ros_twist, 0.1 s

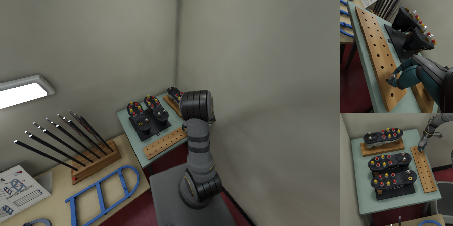R 383 -107 828, 0 0 -100, 70 72 0, 5, tips 13 27 104, 13 52 105, 6 37 55. Base. Camera 14 133 1490, 63 -21 -75, -32 -95 0

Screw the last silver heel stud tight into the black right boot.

twist: {linear: {x: 0.028, y: 0.125, z: 0.159}, angular: {x: -0.01, y: 0.00, z: 0.68}}
gripper: {position: 0.000}
thumb: {thumb_x: 0.000, thumb_y: 0.000, thumb_z: 0.000}
index: {index_x: 0.000, index_y: 0.000, index_z: 0.000}
middle: {middle_x: 0.000, middle_y: 0.000, middle_z: 0.000}
cmd_vel: {linear: {x: 0.000, y: 0.000}, angular: {z: 0.00}}
